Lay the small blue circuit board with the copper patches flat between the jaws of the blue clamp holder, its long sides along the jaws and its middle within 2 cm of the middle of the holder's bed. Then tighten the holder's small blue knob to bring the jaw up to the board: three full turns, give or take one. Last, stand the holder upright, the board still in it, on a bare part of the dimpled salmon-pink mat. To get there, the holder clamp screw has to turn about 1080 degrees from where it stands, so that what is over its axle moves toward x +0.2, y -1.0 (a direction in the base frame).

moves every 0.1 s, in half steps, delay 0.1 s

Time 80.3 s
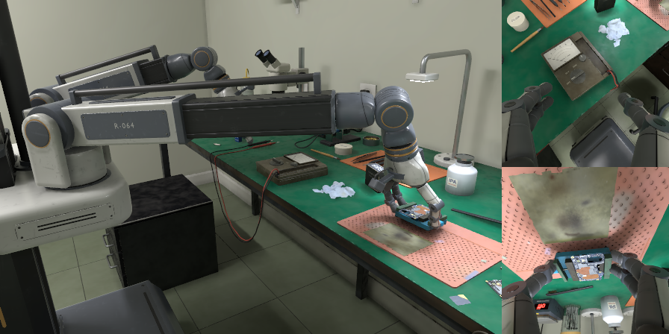C520 R582595432533593517455500589075t500450645i512542646m488544646e537540427 L500572518552585491477504403097t500558646i512444647m488444647e443526526

hold
hold
R497496500
R497500500500498500500
R497504500
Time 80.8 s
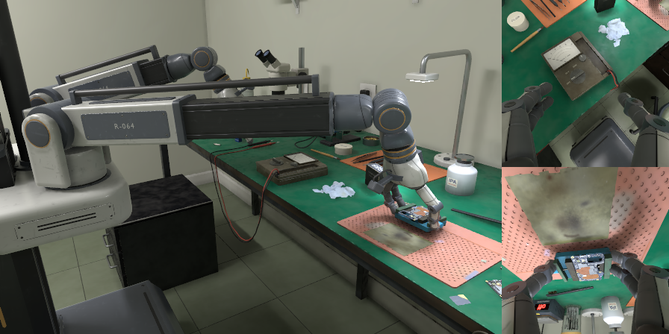C520 R582595432534593517456500590075t500450645i512542646m488544646e537540428 L500572518552585491477504403097t500558646i512444647m488444647e443526526

R497504500
R497504500
R497502500
R497502500
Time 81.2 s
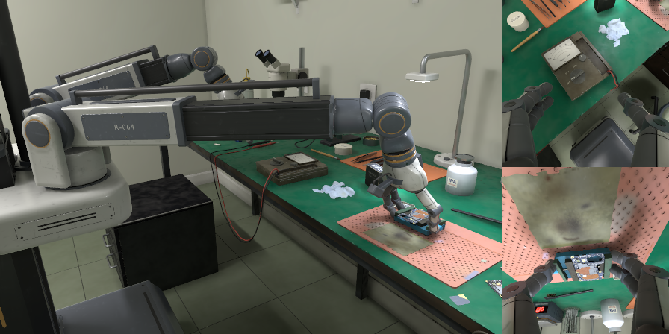C520 R582597432533593517455500589075t500450645i512542646m488544646e537542427 L500572518552585491477504403097t500558646i512444647m488444647e443526526

R499500502
R499502502
R499502502
R497496500
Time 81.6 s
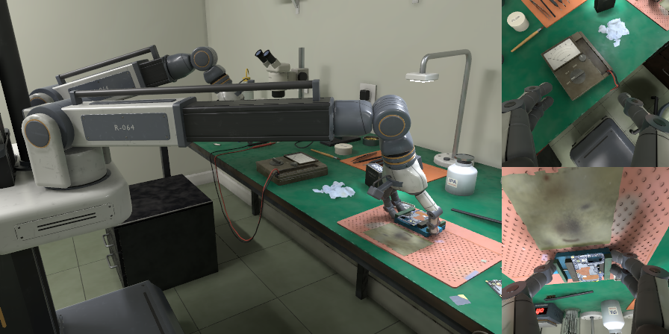C520 R582598432533593517455500589075t500450645i512542646m488544646e537543427 L500572518552585491477504403097t500558646i512444647m488444647e443526526

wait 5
Rt500527497i500478497m500476497
Rt500512500i500490499m500489499
Rt500499500i500501500m500501500
Rt500498500i500502500m500502500
Rt500498500i500503500m500503500
Rt500497500i500503500m500503500
Rt500492500i500511500m500510500
Rt500493500i500512500m500510500
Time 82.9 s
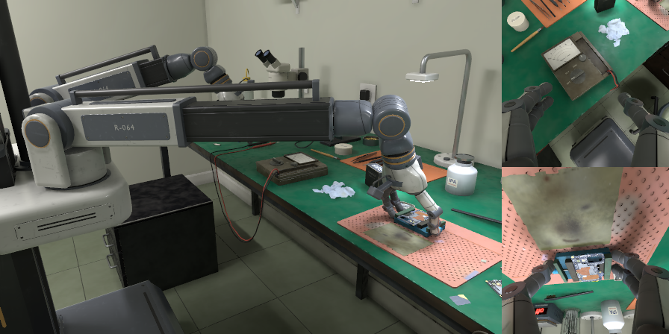C520 R582598432533593517455500589084t500446645i512546646m488548646e537542427 L500572518552585491477504403097t500558646i512444647m488444647e443526526

Rt500497500
hold
hold
Rt500501500
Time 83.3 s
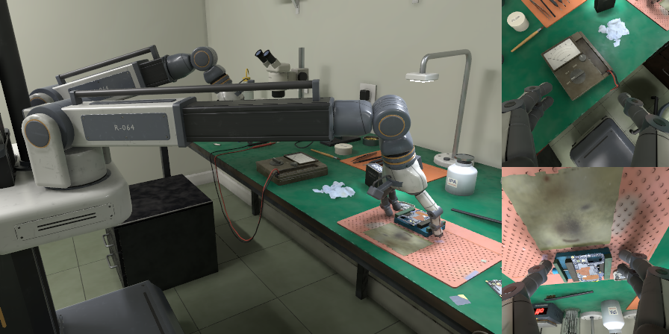C520 R582598432533593517455500589097t500442645i512557646m488557647e537542427 L500572518552585491477504403097t500558646i512444647m488444647e443526526

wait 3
R499488502
R499478502
R499464502
R497452500
